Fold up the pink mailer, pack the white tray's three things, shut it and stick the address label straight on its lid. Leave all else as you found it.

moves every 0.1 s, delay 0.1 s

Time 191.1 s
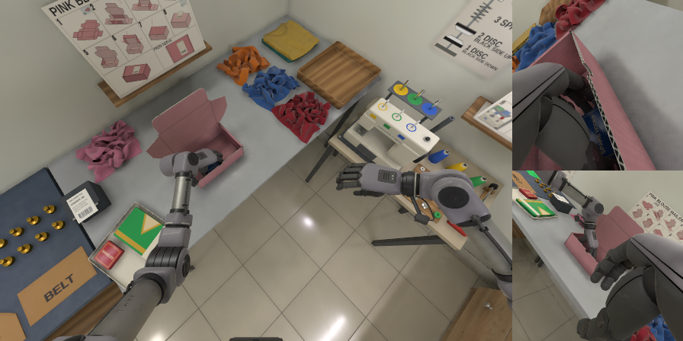C569 R570651292471595510409469529046t515516625i523578625m505578625r486578622l465578609e632608206 L453710333503600503427504432068t516497624i524414625m505413625r486414621l465419609e443646239 E500569

Lt499508500i501490500r499492500l498492500
Lt499508500i501494500l499494499
Lt499506500l499495498
Li500501500
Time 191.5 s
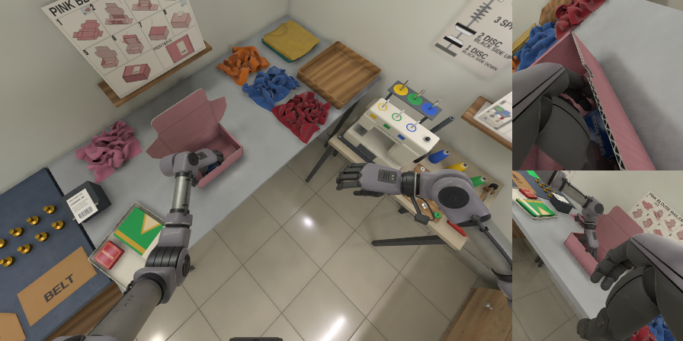C569 R570651292471595510409469529046t515516625i523578625m505578625r486578622l465578609e632607206 L453710333503600503427504432083t515503624i525405625m505406625r485406621l463410609e443646239 E500569

hold
Lt500502499
Lt500501499
hold
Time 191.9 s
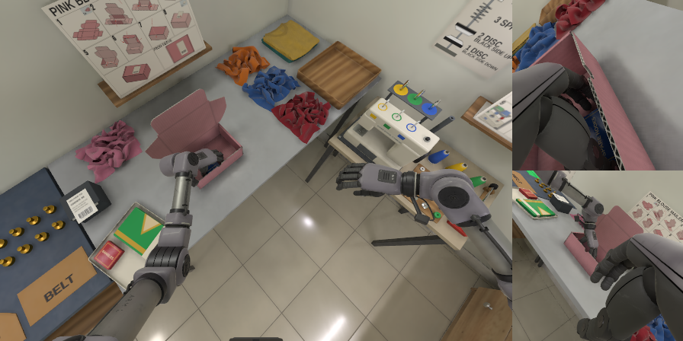C569 R570651292471595510409469529046t515516625i523578625m505578625r486578622l465578609e632607206 L453710333503600503427504432083t515504624i525406625m505406625r485406621l463409608e443646239 E500569

Lt501500500
hold
Lt501499500
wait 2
L500490498t501499500
L500477498t501498501
L500462500t500498501
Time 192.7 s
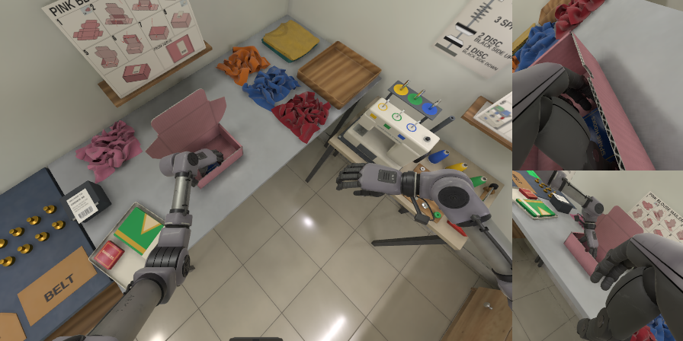C569 R570651292471595510409469529046t515516625i523578625m505578625r486578622l465578609e632607206 L452707332503600503427504432082t515503624i525406625m505406625r485406621l463408608e443647238 E500569

L499455500t499498500
L497454498
L492461493t500502500i500497500m500497500r500497500l499496498
L482471485t500503500
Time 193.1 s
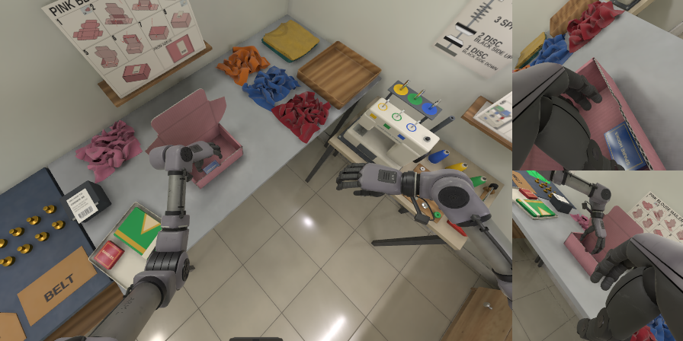C569 R570651292471595510409469529046t515516625i523578625m505578625r486578622l465578609e632607206 L452689332503600504427505432080t515501624i525406625m505405625r485405621l462408608e442648236 E500569

L472482478t500503500m500497500r500497500
L465491472
L461494469
L460496468
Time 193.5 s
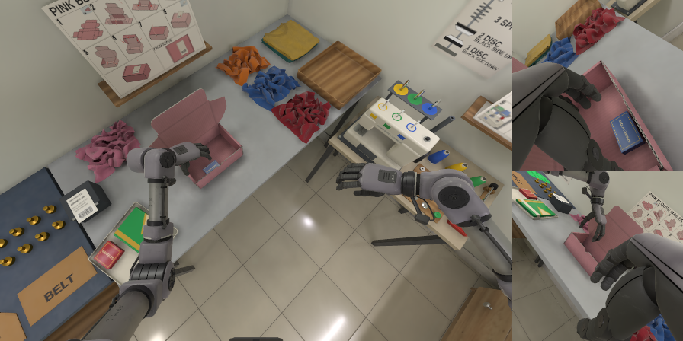C569 R570651292471595510409469529046t515516625i523578625m505578625r486578622l465578609e632607206 L439682322503600504427505432086t515504624i525403625m505402625r485402621l462408608e426649225 E500569

L460496468
L460497468
L462499468500502500500
L464502468500508500500
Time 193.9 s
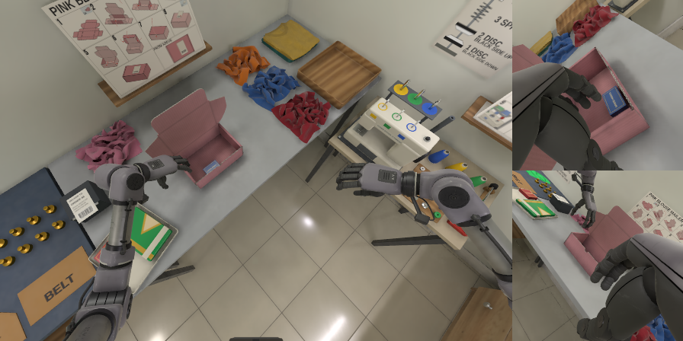C569 R570651292471595510409469529046t515516625i523578625m505578625r486578622l465578609e632607206 L422680308503600503427505432087t515504624i525403625m505402625r485402621l462408608e401642210 E500569

L466504467499515500500
L467506467499518500500
L469507467500519499500
L469508466500520499500
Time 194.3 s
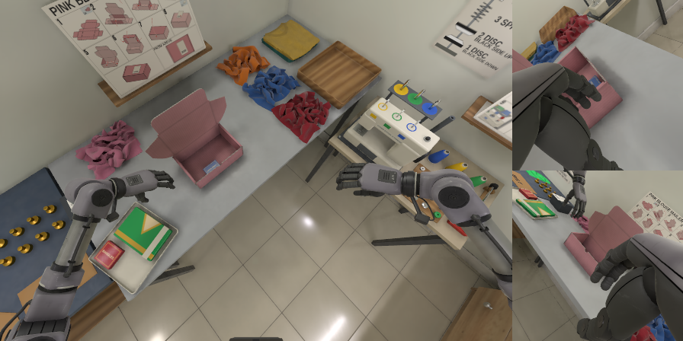C569 R570651292471595510409469529046t515516625i523578625m505578625r486578622l465578609e632607206 L408682294503600502414504450087t515504624i525403625m505402625r485402621l462408608e380625202 E500569

L468508466500520500500
L468507467499519500500
L469507468499519500500
L469508468500519500500
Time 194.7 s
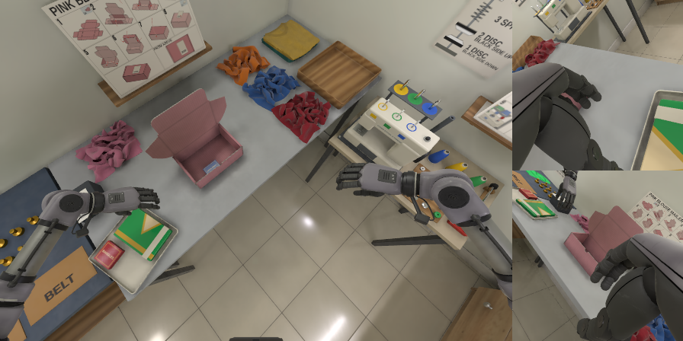C569 R570651292471595510409469529046t515516625i523578625m505578625r486578622l465578609e632607206 L395685279504600501403504476087t515504624i525403625m505402625r485402621l462408608e369610200 E500569

L469508467500519500500
L469508467499519500500
L469508468499519500500
L470508468499519500500
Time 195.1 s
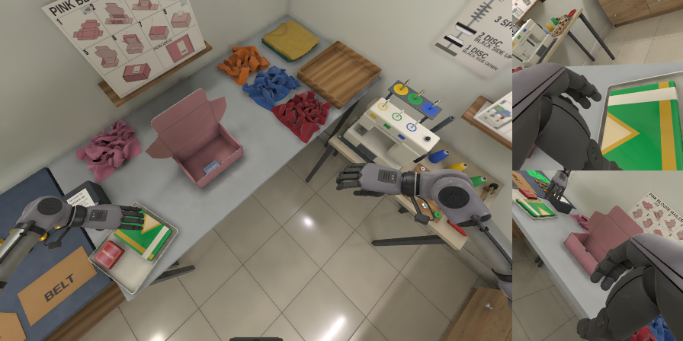C569 R570651292471595510409469529046t515516625i523578625m505578625r486578622l465578609e632607206 L382688265504600500400504504087t515504624i525403625m505402625r485402621l462408608e366603199 E500569

L469508467499519500500
L469508468499519501500
L469508468499520501500
L469508468499520500500
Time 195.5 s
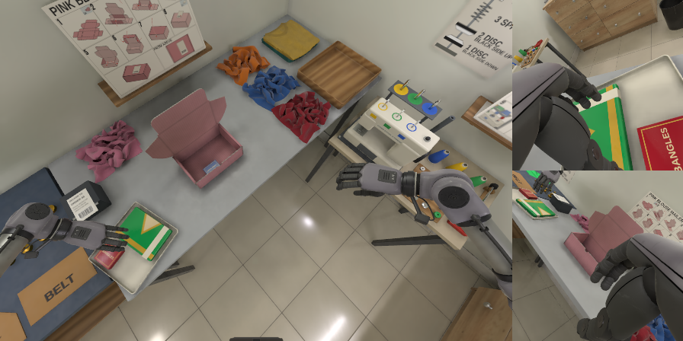C569 R570651292471595510409469529046t515516625i523578625m505578625r486578622l465578609e632607206 L369691251504600499405504532087t515504624i525403625m505402625r485402621l462408608e365602198 E500569

L471507470499518500500
L483504482500511501500
L494502493
hold
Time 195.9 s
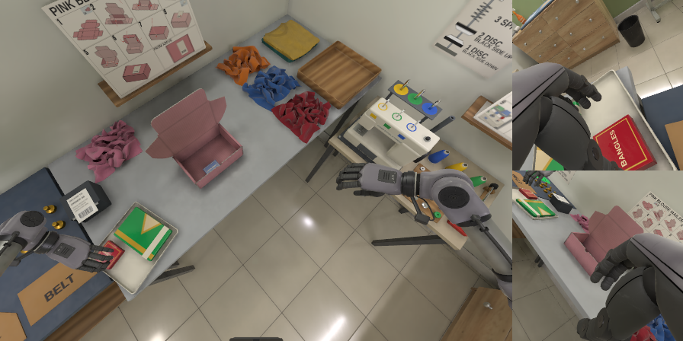C569 R570651292471595510409469529046t515516625i523578625m505578625r486578622l465578609e632607206 L359693241504600498414505551087t515504624i525403625m505402625r485402621l462408608e365602198 E500569

hold
L500511500
L501522500
L503528500
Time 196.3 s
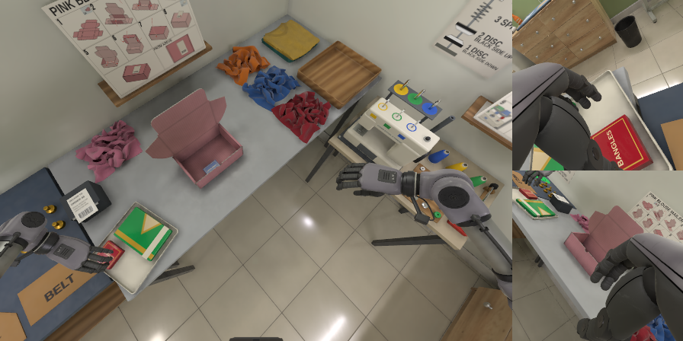C569 R570651292471595510409469529046t515516625i523578625m505578625r486578622l465578609e632607206 L359696241504600498414504551087t515504624i525403625m505402625r485402621l462408608e369609198 E500569

L501526500
L500521500
L500514500
L500510500
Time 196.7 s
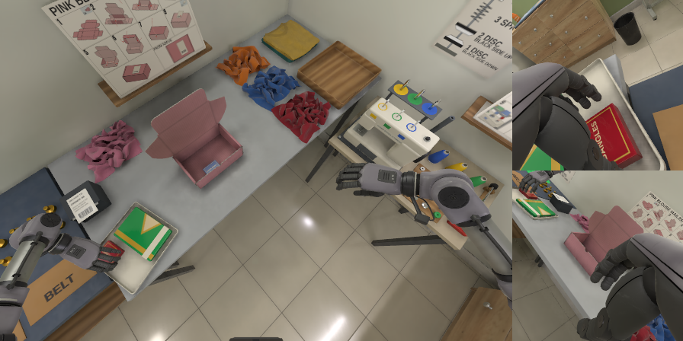C569 R570651292471595510409469529046t515516625i523578625m505578625r486578622l465578609e632607206 L359706241504600498414505551087t515504624i525403625m505402625r485402621l462408608e375619201 E500569

L500508500
L500505500
hold
hold
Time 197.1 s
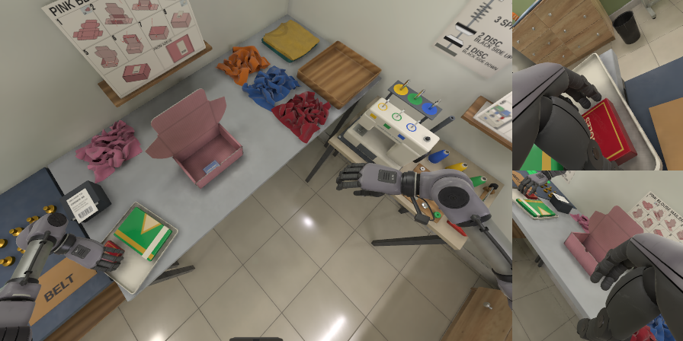C569 R570651292471595510409469529046t515516625i523578625m505578625r486578622l465578609e632607206 L359709241504600498414505551086t515504624i525403625m505402625r485402621l462408608e376621202 E500569

Lt500498500i500502500m500502500r500503500l501503501
Lt500495500i500505500m500505500r501506500l501506502
Lt500492500i499508500m500508500r501509500l501506501
Lt500490500i499510500m500510500r501506500l501503500
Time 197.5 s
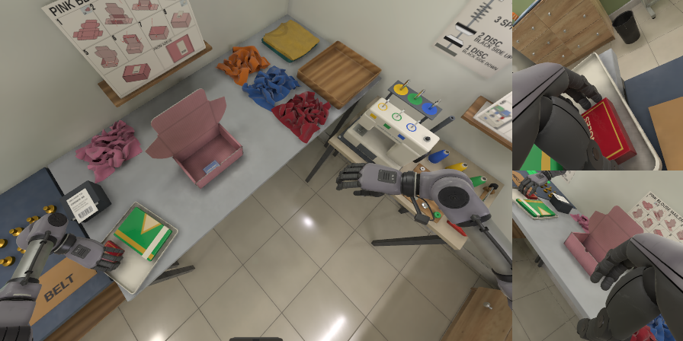C569 R570651292471595510409469529046t515516625i523578625m505578625r486578622l465578609e632607206 L359709241504600498414504551077t515499625i525408625m505407625r485408621l464415610e376621202 E500569

Lt500498500i500501500m500501500r500505500l499497499
Lt500491501i500503501m500501500r500504500l499496499
Lt501481500i500507501m500502500r500503500
Lt501475499i499512500m500505500r500503500
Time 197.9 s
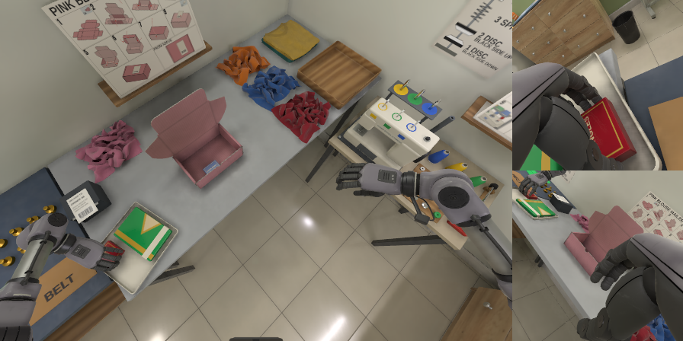C569 R570651292471595510409469529046t515516625i523578625m505578625r486578622l465578609e632607206 L359709241504600498414504551071t515496625i524410626m505410625r485411621l464415610e376621202 E500569

Lr500504500
Li499513499m500507499l500500499
hold
L500501501i499512500l500500499
Lt501477498m500505500
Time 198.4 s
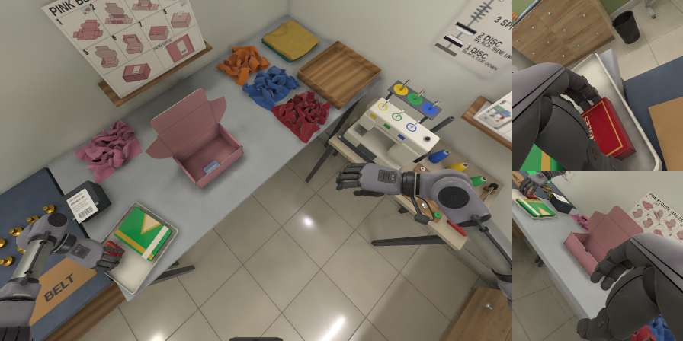C569 R570651292471595510409469529046t515516625i523578625m505578625r486578622l465578609e632607206 L359709241504600498414504551069t515495625i524411625m505411625r485411621l464417611e377621202 E500569

hold
L499500500
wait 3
L500498500
L500495500
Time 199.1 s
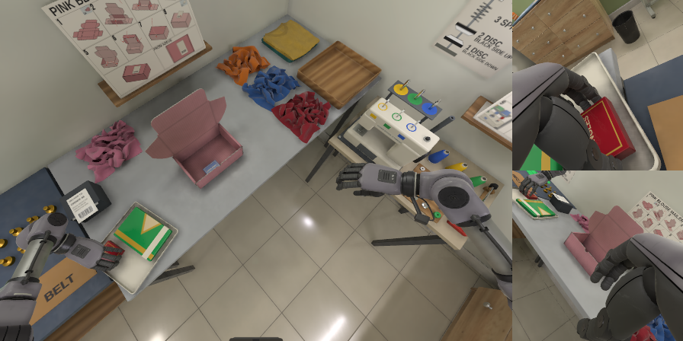C569 R570651292471595510409469529046t515516625i523578625m505578625r486578622l465578609e632607206 L359709241504600498414504551069t515494625i524410625m505410625r485410621l465418611e376621202 E500569

L500494500
L500492500
L500482500
L499471500
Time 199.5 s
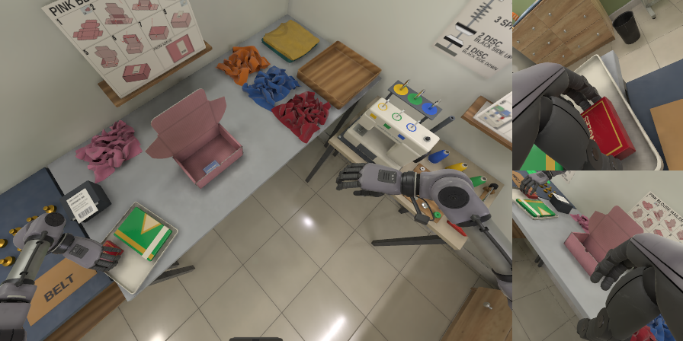C569 R570651292471595510409469529046t515516625i523578625m505578625r486578622l465578609e632607206 L359706242504600498414504551069t515494625i524410625m505410625r485410621l465418611e373616200 E500569

L501466502
L506468506500498499500
L515477514500492499500
L522484522500485499500
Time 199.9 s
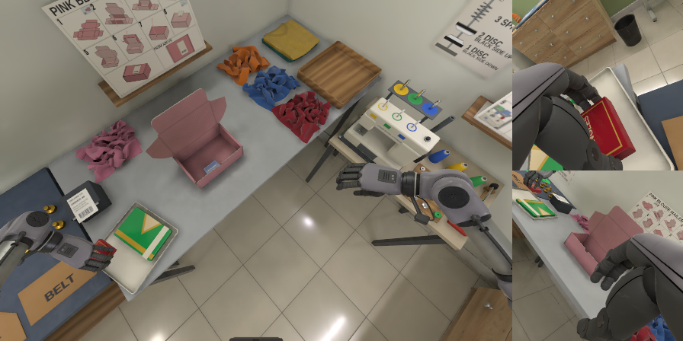C569 R570651292471595510409469529046t515516625i523578625m505578625r486578622l465578609e632607206 L361693243503600498413504549069t515494625i524410625m505410625r485410621l465418611e365601198 E500569

L527491527500481499500
L530493531500480499500
L531495532500481499500
L531495533500481500500
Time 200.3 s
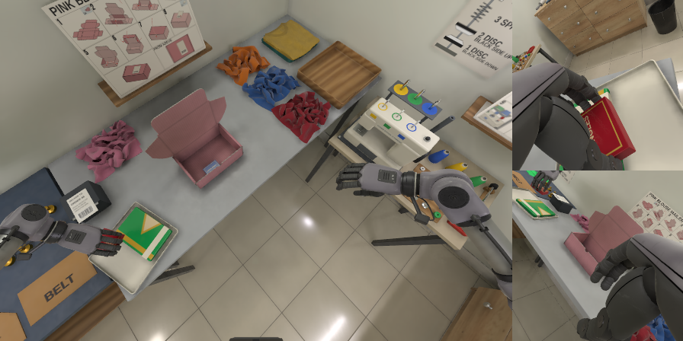C569 R570651292471595510409469529046t515516625i523578625m505578625r486578622l465578609e632607206 L372689255504600499403504524069t515494625i524410625m505410625r485410621l465418611e365601199 E500569

L531495533501481500500
L532495533501481500500
L532495533501481499500
L531495533501481499500
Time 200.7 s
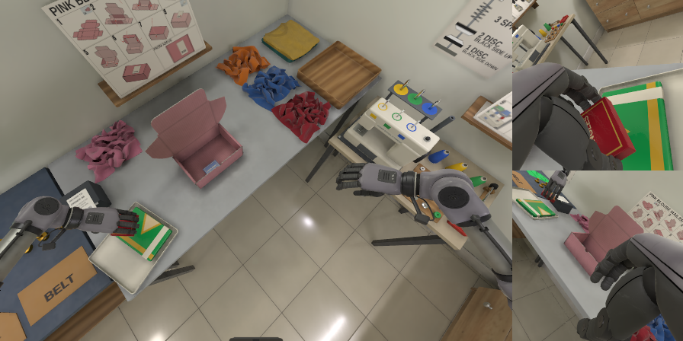C569 R570651292471595510409469529046t515516625i523578625m505578625r486578622l465578609e632607206 L386687269504600500400504496069t515494625i524410625m505410625r485410621l465418611e367607200 E500569

L531495534501480500500
L531495533500481500500
L531495533501481500500
L531495534501481500500
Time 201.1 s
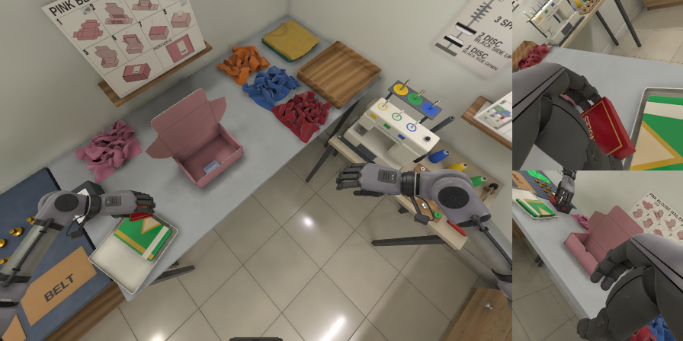C569 R570651292471595510409469529046t515516625i523578625m505578625r486578622l465578609e632607206 L399684283504600501405504469069t515494625i524410625m505410625r485410621l465418611e374618201 E500569

L531495534501481500500
L531495534501481500500
L531496535500481500500
L531497536500482500500
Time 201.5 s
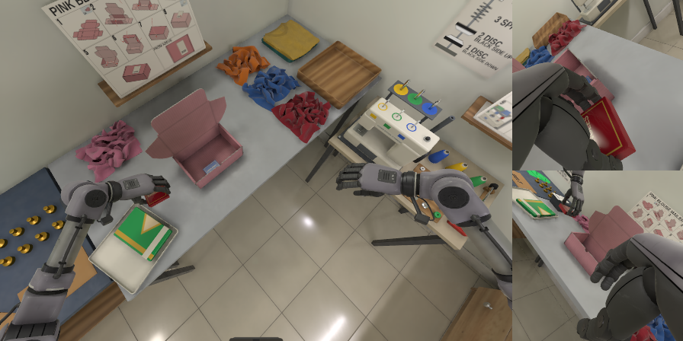C569 R570651292471595510409469529046t515516625i523578625m505578625r486578622l465578609e632607206 L412682298504600502418505443069t515494625i524410625m505410625r485410621l464417611e391635206 E500569

L531499539501488501500
L529501542501496501500
L530502545
L530503546
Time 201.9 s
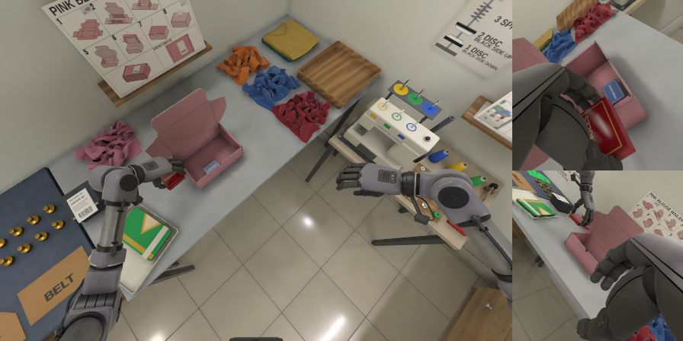C569 R570651292471595510409469529046t515516625i523578625m505578625r486578622l465578609e632607206 L425682315504600503427505432069t515494625i524410625m505410625r485410621l464417611e414646223 E500569

L531503546
L531503546
L530503546
L528503543
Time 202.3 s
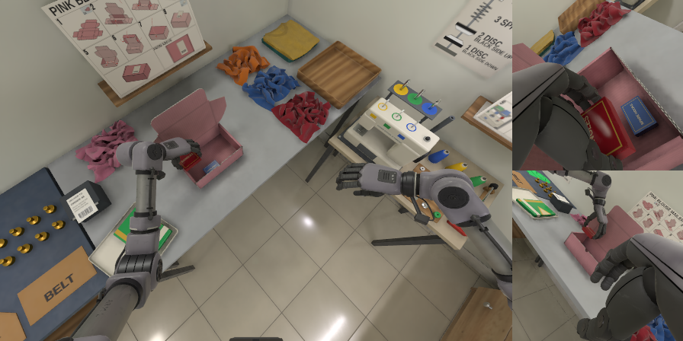C569 R570651292471595510409469529046t515516625i523578625m505578625r486578622l465578609e632607206 L438684335504600503427505432069t515494625i524410625m505410625r485410621l464417611e431644243 E500569

L518501527
L506500509
hold
hold
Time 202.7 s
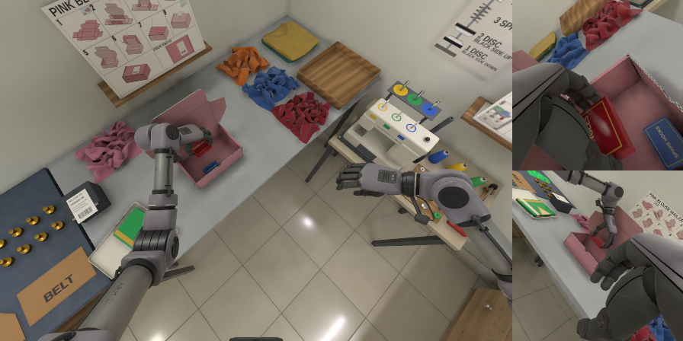C569 R570651292471595510409469529046t515516625i523578625m505578625r486578622l465578609e632607206 L444684344503600503427504432069t515494625i524410625m505410625r485410621l464417611e436640250 E500569

hold
hold
hold
L499500500
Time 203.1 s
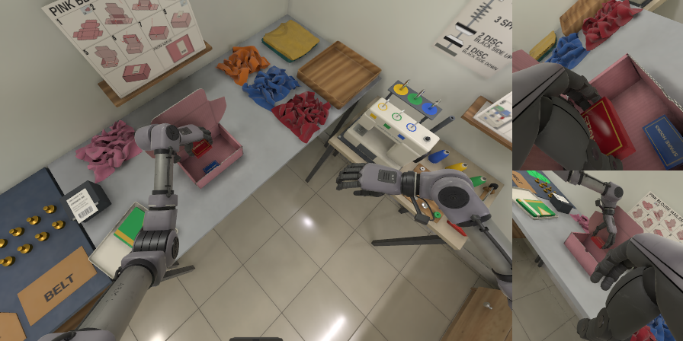C569 R570651292471595510409469529046t515516625i523578625m505578625r486578622l465578609e632607206 L444684344503600503427505432069t515494625i524410625m505410625r485410621l464416611e436641250 E500569

hold
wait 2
L499522499
L497543499500501500500
L498551498
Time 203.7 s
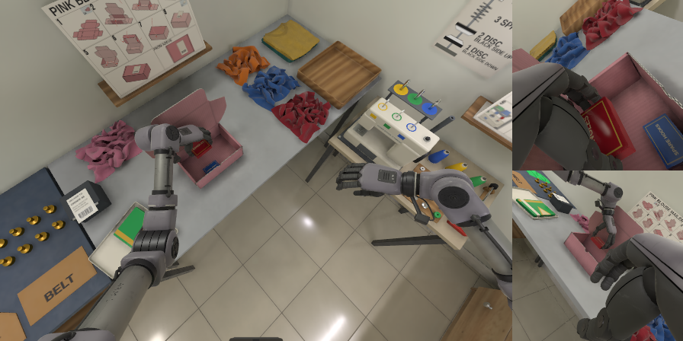C569 R570651292471595510409469529046t515516625i523578625m505578625r486578622l465578609e632607206 L443690344503600503426504432069t515494625i524410625m505410625r485410621l464416611e436640250 E500569

L499545499
L500530500
L500517500
L500509500
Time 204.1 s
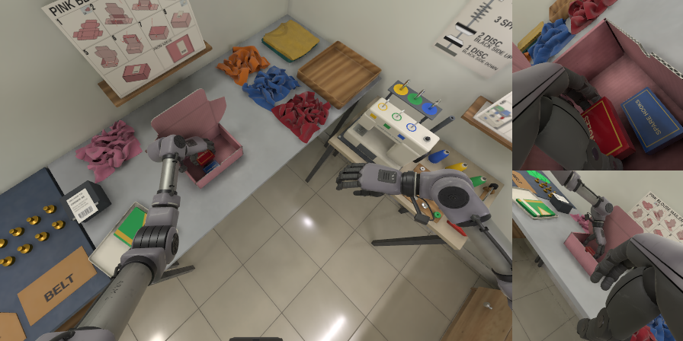C569 R570651292471595510409469529046t515516625i523578625m505578625r486578622l465578609e632607206 L443706344504600503426505433069t515494625i524410625m505410625r485410621l464416611e436639253 E500569

L500509500t501484499i500510500m500505499r500503500
Lt500494500i500503500m500502500r500501500l500499500
Lt500501500i500499500m500499500r500499500
L500500500
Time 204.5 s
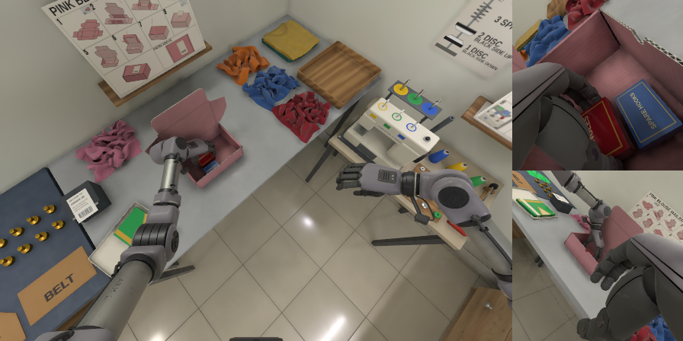C569 R570651292471595510409469529046t515516625i523578625m505578625r486578622l465578609e632607206 L443709344503600503426505433071t515496624i524410625m505410625r485410621l464416611e437638253 E500569

Li500499500m500499500r500499500l500499500
Lt500500501i500499500m500499500r500499500l500499500
Lt500502500i500497500m500497500r500497500l499497499
Lt500506500i501494500m500494500r499494500l498493498
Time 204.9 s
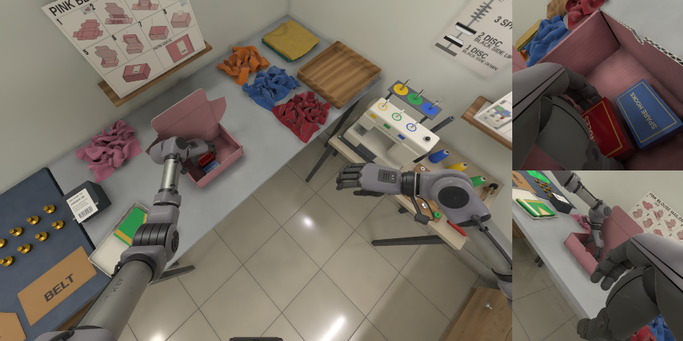C569 R570651292471595510409469529046t515516625i523578625m505578625r486578622l465578609e632607206 L443709344503600503426505433074t515498625i525408625m505408625r485408621l464415610e437638253 E500569

Li500495500m500495500l498492497
Li500498500l499493498
hold
hold
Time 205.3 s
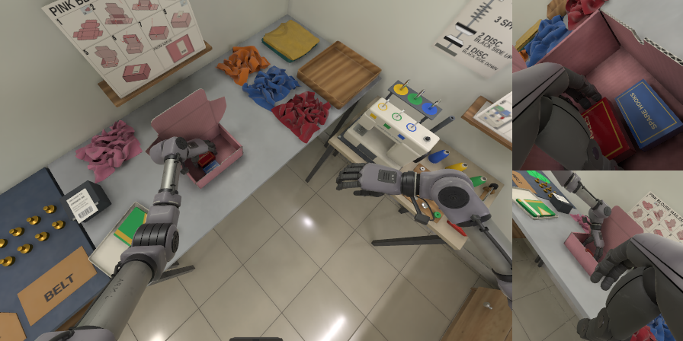C569 R570651292471595510409469529046t515516625i523578625m505578625r486578622l465578609e632607206 L443709344503600503426505433085t515503625i525403625m505403625r485403621l462406607e437638253 E500569

Ll500499499
hold
hold
hold
L500488500
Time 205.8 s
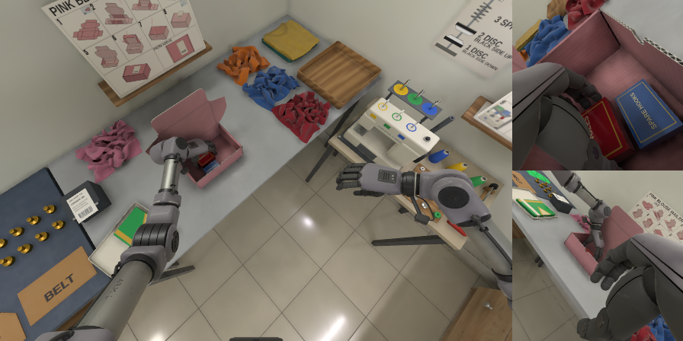C569 R570651292471595510409469529046t515516625i523578625m505578625r486578622l465578609e632607206 L443709344503600503426505433085t515503625i525403625m505403625r485403621l463408608e437638253 E500569

L500475500
L500462500
L500455500
L500453497
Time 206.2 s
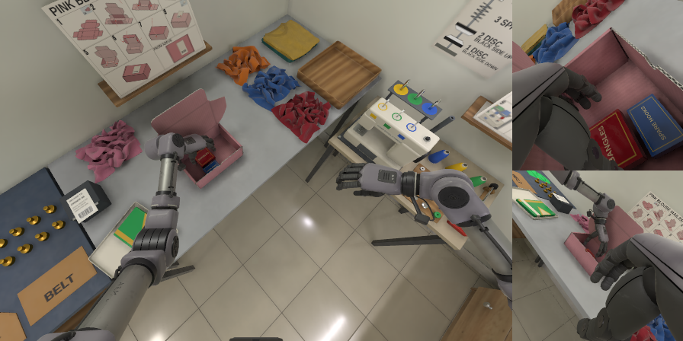C569 R570651292471595510409469529046t515516625i523578625m505578625r486578622l465578609e632607206 L443695344503600504426505433085t515503625i525403625m505403625r485403621l463408608e436641249 E500569

L499457493
L498467483500498499500
R498502501 L497477474501497497500
R490509508500499499500 L496485468502497496500
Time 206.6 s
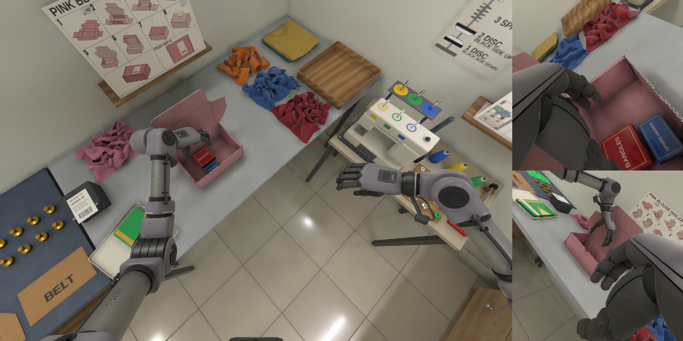C569 R570651292471595510409469529046t515516625i523578625m505578625r486578622l465578609e631609206 L442680337505600505428507431085t515503625i525403625m505403625r485403621l463408608e433645242 E500569

R479517517500499498500 L495489469502497497500
R471522523499499497500 L496490469502496497500
R469524525499498496500 L498491469503496497500
R469525526499498496500 L504493473502503497500
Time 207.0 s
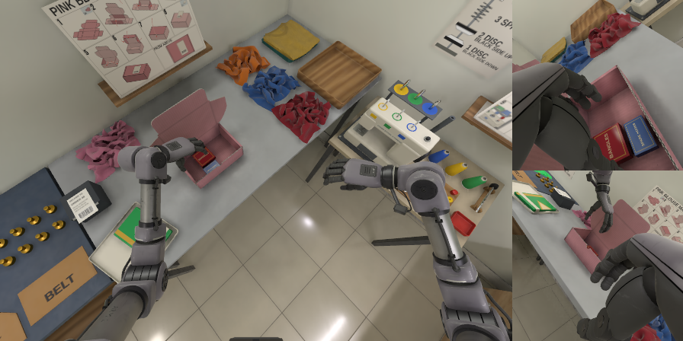C569 R560660300474596509408472527046t515516625i523578625m505578625r486578622l465578609e605637214 L441675324508599510432513428085t515503625i525403625m505403625r485403621l463408608e428649226 E500569

R468525526499498496500 L508495481501512497500
R468525527499498496500 L513497489501517497500
R469524526499498496500 L516498491501519497500
R477518518499499496500 L518499492501519497500
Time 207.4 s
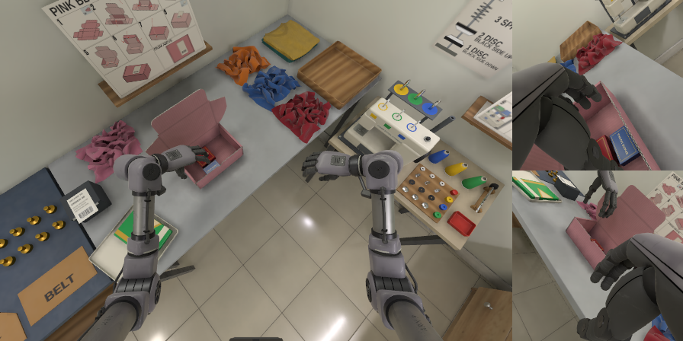C569 R547671311478597506406477525046t515516625i523578625m505578625r486578622l465578609e577648227 L446674317513599509419516444085t515503625i525403625m505403625r485403621l463408608e425649224 E500569

R488508509 L518499493501520497500
L519499493501520498500
L519499493501519498500
L514499495500514498500
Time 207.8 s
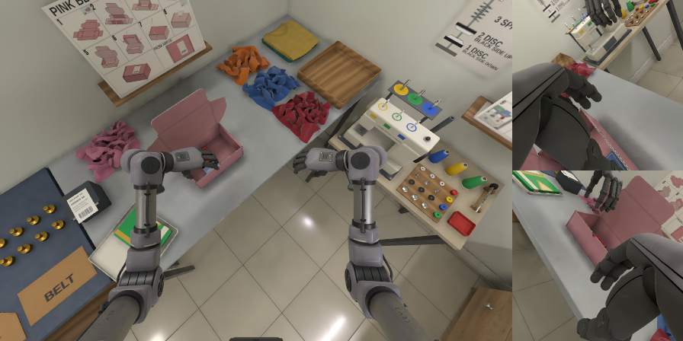C569 R544673314480598506405480525046t515516625i523578625m505578625r486578622l465578609e571648230 L454673314519598507407520469085t515503625i525403625m505403625r485403621l463408608e428649228 E500569

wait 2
L500500500500500500500
L500500500
Li500499500m500502500
Lt500502500i500497500m500517496r501510500l500498499
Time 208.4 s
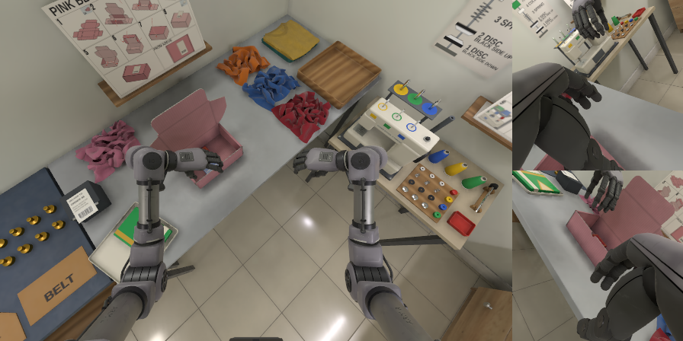C569 R544673314480598506405479525046t515516625i523578625m505578625r486578622l465578609e571648230 L456673313520598505406521474085t515503625i525403625m505403625r485403621l463408608e429648230 E500569

Lt500506499i500494500m500537483r503533492l504519502
Lt501508498i501494499m500547461r504554465l510546489
Li501496499m500534458r503544449l510553462
Lt500504499r501522460l506532452
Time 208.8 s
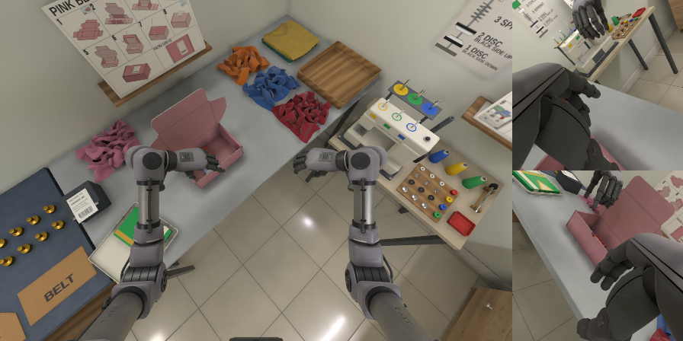C569 R544673314480598506405479525046t515516625i523578625m505578625r486578622l465578609e571648230 L456673313520598505406521474070t515511623i526399626m505453589r489457589l472455596e429648230 E500569

Lm500504489l501507465
Lm500501494r500501493l500499487
Lr500500495l500499496
Rt500499500i500502501m500499499 Lr500499496l500500498
